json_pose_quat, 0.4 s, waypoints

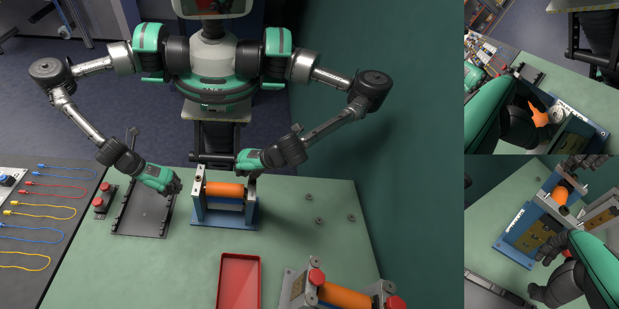R 388 -128 171, 0 -1 -100, 2 100 -1, 34, tips 15 22 124, 24 71 125, 6 71 125, -10 40 66, -21 39 60. L 351 137 232, 0 0 -100, 46 89 0, 10, tips 15 -29 124, 15 -64 125, 7 -44 75, -10 -40 66, -22 -39 60. Base. Camera 775 98 849, -62 -3 -78, -6 100 1
{"right": {"position": [0.388, -0.128, 0.171], "rotation": [0.002, -0.012, -1.000, 0.006], "gripper": 0.034, "thumb": [0.015, 0.022, 0.124], "index": [0.024, 0.071, 0.125], "middle": [0.006, 0.071, 0.125], "ring": [-0.010, 0.040, 0.066], "little": [-0.021, 0.039, 0.060]}, "left": {"position": [0.351, 0.137, 0.232], "rotation": [0.000, -0.235, -0.972, 0.001], "gripper": 0.010, "thumb": [0.015, -0.029, 0.124], "index": [0.015, -0.064, 0.125], "middle": [0.007, -0.044, 0.075], "ring": [-0.010, -0.040, 0.066], "little": [-0.022, -0.039, 0.060]}, "base": [0.000, 0.000, 0.000]}

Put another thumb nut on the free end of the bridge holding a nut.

{"right": {"position": [0.387, -0.128, 0.171], "thumb": [0.015, 0.021, 0.124], "ring": [-0.010, 0.041, 0.066]}, "left": {"position": [0.349, 0.142, 0.231], "gripper": 0.012, "thumb": [0.015, -0.027, 0.124], "index": [0.015, -0.066, 0.125], "middle": [0.006, -0.044, 0.075], "ring": [-0.010, -0.040, 0.067]}}
